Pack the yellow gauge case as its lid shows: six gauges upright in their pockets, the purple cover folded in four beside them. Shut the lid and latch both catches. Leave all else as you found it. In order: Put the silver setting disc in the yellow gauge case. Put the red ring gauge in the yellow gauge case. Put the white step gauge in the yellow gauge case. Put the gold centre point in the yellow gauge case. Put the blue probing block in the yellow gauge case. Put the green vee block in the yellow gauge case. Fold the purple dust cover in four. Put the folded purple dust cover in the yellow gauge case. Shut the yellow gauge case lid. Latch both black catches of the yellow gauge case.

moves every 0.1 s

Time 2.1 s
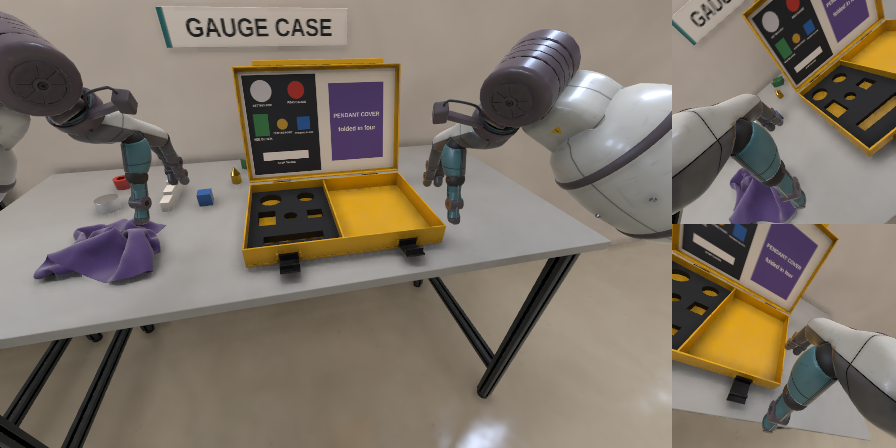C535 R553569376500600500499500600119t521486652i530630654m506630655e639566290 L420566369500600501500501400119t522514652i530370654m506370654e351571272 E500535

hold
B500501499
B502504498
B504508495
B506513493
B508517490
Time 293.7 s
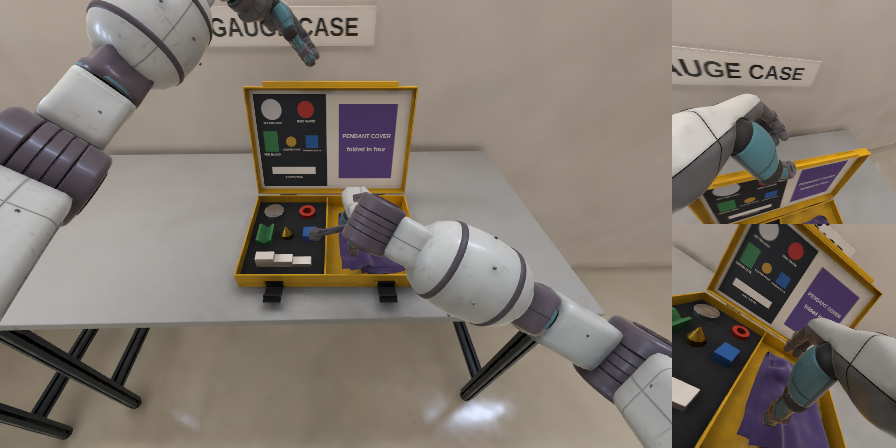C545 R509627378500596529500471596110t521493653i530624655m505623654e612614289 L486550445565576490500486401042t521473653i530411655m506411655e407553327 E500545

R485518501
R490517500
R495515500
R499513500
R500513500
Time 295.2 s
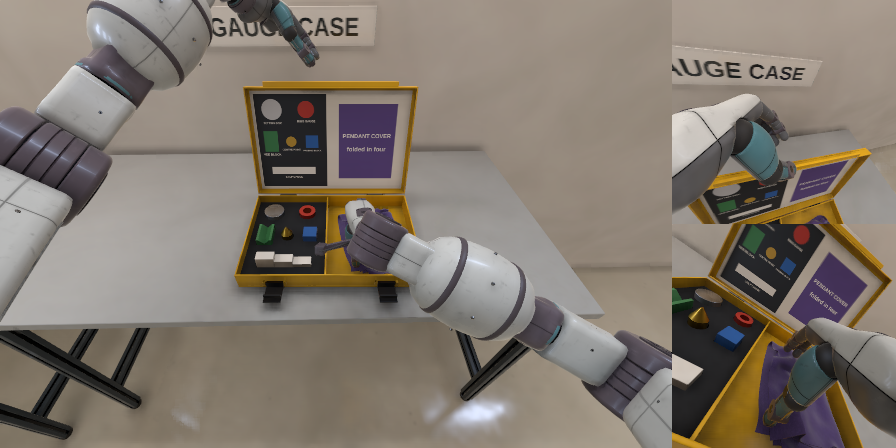C545 R512635377499596529500471596110t522492653i530623655m505623654e615617284 L486551445565576490500486401042t521473653i530411655m506411655e407553327 E500545

R500478501
R500477500e500491510
R500478500e501490510
R501482500
R500489500
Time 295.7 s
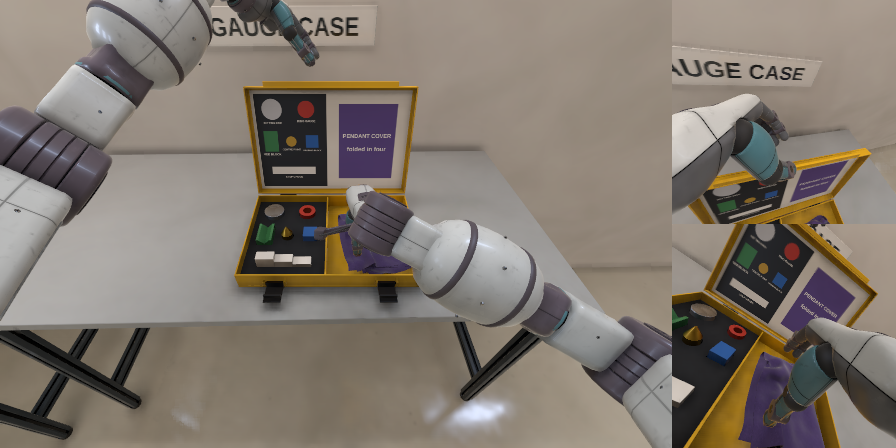C545 R513624377499596530500470596110t521492653i530623655m505623654e615613288 L486550445565576490500486401042t521473653i530411655m506411655e407553327 E500545

R500496500
hold
hold
hold
R509495493502499502500
R518488485504497505500
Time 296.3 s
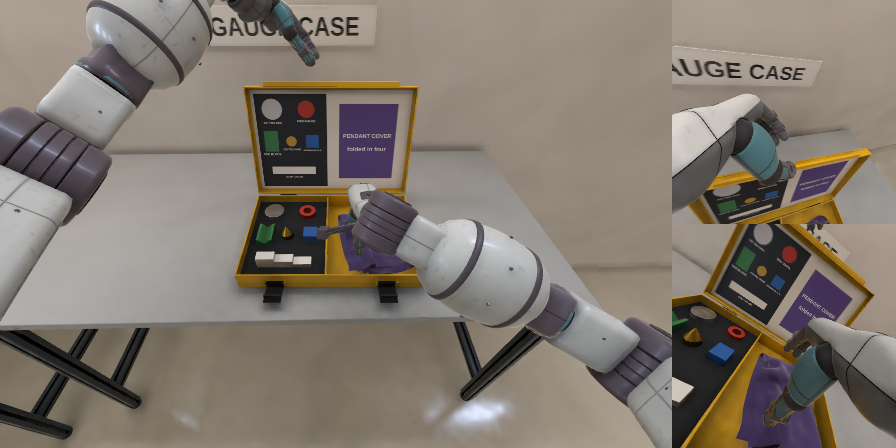C545 R515623375498595531499469595110t521492653i530623655m505623654e616613287 L486551444565576489500486401042t521473653i530411655m506411655e408553327 E500545

R530482476506495508500
R537480472508494510500e557483453
R543484470509493512500
R545490471509492513500
R546498473508492514500
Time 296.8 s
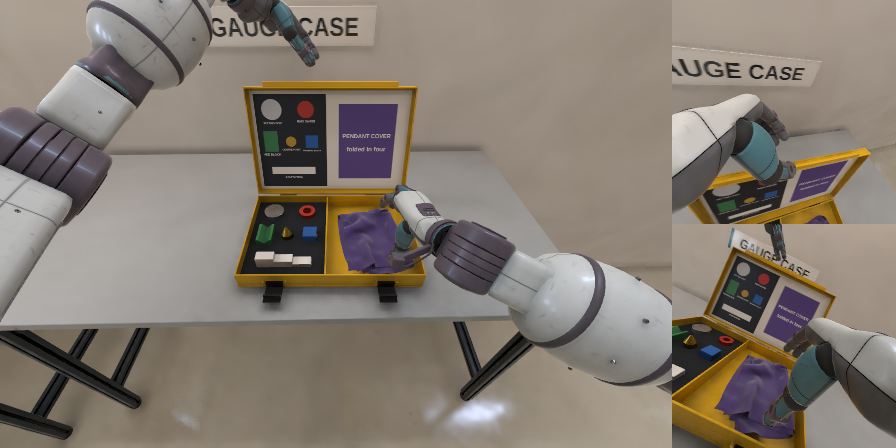C545 R533615362477587543496455589110t521492653i530623655m505623654e644604262 L486551445565576490500486401042t521473653i530411655m506411655e407553327 E500545

R545502475508492514500 L500501500
R539505479507492513500e544455438 L500505499
R534505482506493511500e534456450 L500511497
R530505485505494510500e524464458 L499514497
R525505488505495508500e515475464 L499513498
